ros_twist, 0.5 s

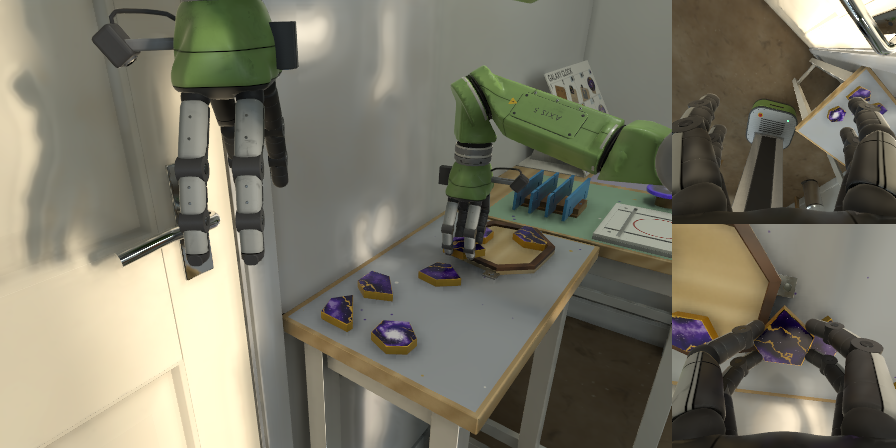R 464 -411 53, 0 0 -100, 23 97 0, 41, tips 19 -27 147, 18 30 147, -18 31 147, -18 -33 147. L 646 51 292, 0 0 -100, 24 -97 0, 126, tips 18 74 147, 18 -74 147, -18 -74 147, -18 74 147. Base. Camera 481 375 432, 25 -88 -41, -97 -26 -2

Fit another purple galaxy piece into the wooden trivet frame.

right_twist: {linear: {x: -0.032, y: -0.096, z: -0.011}, angular: {x: -0.01, y: 0.00, z: -1.71}}
right_gripper: {position: 0.026}
right_thumb: {thumb_x: 0.000, thumb_y: 0.000, thumb_z: 0.000}
right_index: {index_x: 0.000, index_y: 0.000, index_z: 0.000}
right_middle: {middle_x: 0.000, middle_y: 0.000, middle_z: 0.000}
right_ring: {ring_x: 0.000, ring_y: 0.000, ring_z: 0.000}
left_twist: {linear: {x: 0.000, y: 0.000, z: 0.000}, angular: {x: 0.00, y: 0.00, z: 0.00}}
left_gripper: {position: 0.126}
left_thumb: {thumb_x: 0.000, thumb_y: 0.000, thumb_z: 0.000}
left_index: {index_x: 0.000, index_y: 0.000, index_z: 0.000}
left_middle: {middle_x: 0.000, middle_y: 0.000, middle_z: 0.000}
left_ring: {ring_x: 0.000, ring_y: 0.000, ring_z: 0.000}
cmd_vel: {linear: {x: 0.000, y: 0.000}, angular: {z: 0.000}}
